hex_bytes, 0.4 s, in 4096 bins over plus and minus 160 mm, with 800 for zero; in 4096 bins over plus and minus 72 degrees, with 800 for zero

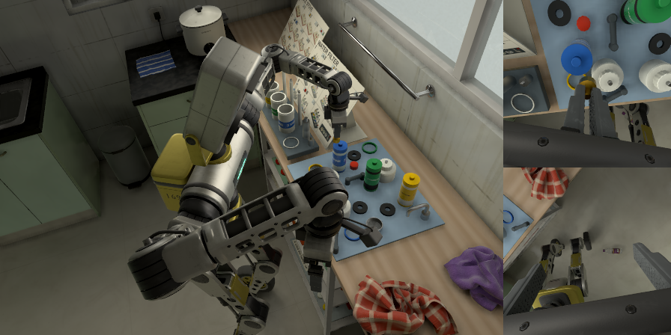R 55 679 368, 0 100 0, -26 0 -96, 110. L 189 938 989, 1 100 -1, -6 -1 -100, 8. Base. Camera 1158, -9 74 67, 99 12 0

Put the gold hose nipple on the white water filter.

8008008008008008000005B7447785800802631FF4800800800
